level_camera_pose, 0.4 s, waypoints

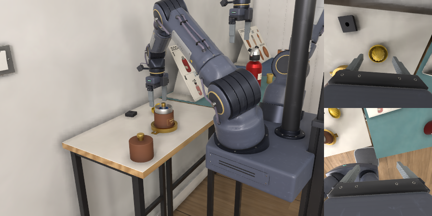R 322 142 1229, 0 100 0, 69 0 73, 110. L -32 403 1218, 0 100 0, 58 0 82, 86. Base. Camera 1277, -1 34 94, 100 4 0
R580536557500600500569500573110 L492601555500600500558500582086 B500500500

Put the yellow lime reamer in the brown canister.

L492609555
